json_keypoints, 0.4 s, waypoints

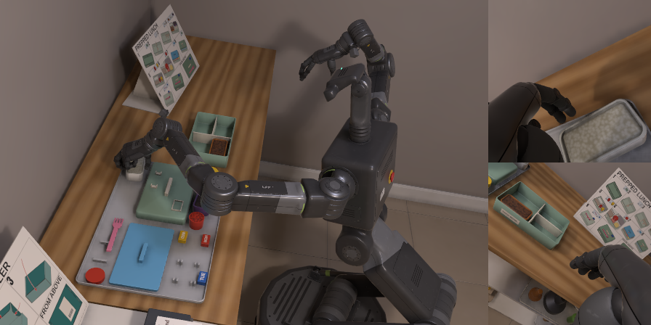R 311 -274 282, 0 -1 -100, 94 34 0, 96, tips 15 -12 123, 21 106 124, 4 106 125, -13 107 122, -28 104 102. L 721 267 59, 7 -14 -99, -89 -46 0, 64, tips 15 -7 124, 24 -86 126, 6 -86 126, -10 -40 66, -21 -39 59. Base. Camera -129 1528 1321, 27 -73 -62, -89 -44 12
{"right": {"points": [310.9, -273.2, 402.2, 256.3, -293.5, 282.3, 365.5, -254.3, 282.1], "thumb": [15.0, -12.1, 123.1], "index": [21.1, 105.7, 124.2], "middle": [4.0, 106.3, 125.3], "ring": [-12.5, 106.7, 121.6], "little": [-28.1, 104.4, 102.2]}, "left": {"points": [712.7, 283.6, 177.5, 683.6, 248.1, 59.0, 757.9, 286.4, 58.8], "thumb": [15.0, -7.3, 124.4], "index": [24.1, -85.6, 125.8], "middle": [6.3, -86.1, 125.6], "ring": [-10.2, -39.9, 66.0], "little": [-21.1, -38.9, 59.4]}, "base": [0.0, 0.0, 0.000]}

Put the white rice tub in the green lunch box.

{"right": {"points": [311.1, -273.2, 402.0, 256.6, -293.7, 282.2, 365.7, -254.4, 281.9], "thumb": [14.9, -12.0, 123.1]}, "left": {"points": [712.9, 284.3, 163.4, 683.6, 247.6, 45.2, 758.0, 286.9, 44.6], "thumb": [14.9, -7.6, 124.4], "index": [24.1, -85.8, 125.8], "middle": [6.2, -85.9, 125.5], "ring": [-10.3, -39.8, 65.9], "little": [-20.7, -39.0, 59.5]}, "base": [0.0, -0.2, 0.000]}
